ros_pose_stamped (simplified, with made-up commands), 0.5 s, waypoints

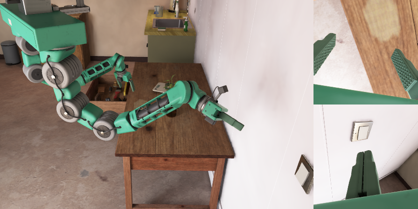R 373 -843 1244, 25 -93 -26, -80 -35 49, 0. L 574 252 906, 32 12 -94, 35 -94 0, 104. Base. Camera -309 -1258 1753, 53 69 -49, 80 -60 1
right_pose: {position: {x: 0.3729, y: -0.8430, z: 1.2435}, orientation: {x: 0.733, y: -0.303, z: 0.370, w: 0.483}}
right_gripper: {position: 0.0000}
left_pose: {position: {x: 0.5743, y: 0.2519, z: 0.9061}, orientation: {x: -0.968, y: -0.177, z: -0.173, w: 0.032}}
left_gripper: {position: 0.1040}
base: {forward: 0.0000, left: 0.0000, turn_left: 0.000}

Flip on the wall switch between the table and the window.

right_pose: {position: {x: 0.3736, y: -0.8417, z: 1.2428}, orientation: {x: 0.734, y: -0.303, z: 0.370, w: 0.482}}
right_gripper: {position: 0.0004}
left_pose: {position: {x: 0.5753, y: 0.2536, z: 0.9067}, orientation: {x: -0.968, y: -0.177, z: -0.173, w: 0.033}}
base: {forward: -0.0130, left: -0.0428, turn_left: 0.047}
